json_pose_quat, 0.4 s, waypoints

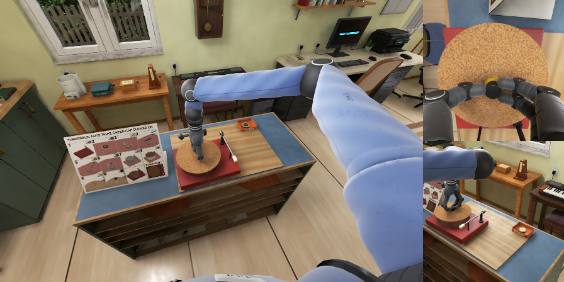R 727 -9 985, 0 0 -100, 99 14 0, 20, tips 0 -25 158, 15 16 160, -15 19 160. Base. Head -7 46. Camera 139 -12 1680, 69 -8 -72, -12 -99 0
{"arm": {"position": [0.727, -0.009, 0.985], "rotation": [0.002, 0.655, 0.756, 0.000], "gripper": 0.020, "thumb": [0.000, -0.025, 0.158], "index": [0.015, 0.016, 0.160], "middle": [-0.015, 0.019, 0.160]}, "base": [0.000, 0.000, 0.000], "head": [-0.118, 0.799]}

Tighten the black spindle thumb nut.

{"arm": {"position": [0.727, -0.008, 0.985], "rotation": [0.001, 0.609, 0.793, 0.000], "thumb": [0.000, -0.026, 0.158], "index": [0.015, 0.017, 0.160]}}
